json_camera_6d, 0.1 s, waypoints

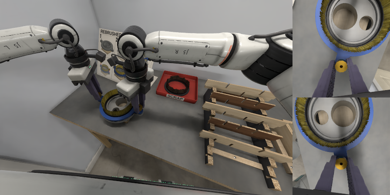R -30 43 425, 0 65 76, 60 -60 52, 25. L -232 -13 474, 0 65 76, 7 75 -65, 27. Base. Head 5 49. Camera 446, 0 -66 -76
{"right": {"position": [-0.030, 0.043, 0.425], "rotation": [-0.798, -0.455, 0.395, 0.603, -0.603, 0.522], "gripper": 0.025}, "left": {"position": [-0.232, -0.013, 0.474], "rotation": [0.997, -0.059, 0.046, 0.074, 0.754, -0.653], "gripper": 0.027}, "base": [0.000, 0.000, 0.000], "head": [0.089, 0.856]}

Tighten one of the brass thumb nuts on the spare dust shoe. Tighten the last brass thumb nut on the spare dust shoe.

{"right": {"position": [-0.030, 0.043, 0.425], "rotation": [-0.606, -0.601, 0.521, 0.795, -0.459, 0.396], "gripper": 0.000}, "left": {"position": [-0.233, -0.014, 0.474], "rotation": [0.982, 0.139, -0.126, -0.188, 0.742, -0.643], "gripper": 0.000}, "base": [0.000, 0.000, 0.001], "head": [0.087, 0.856]}
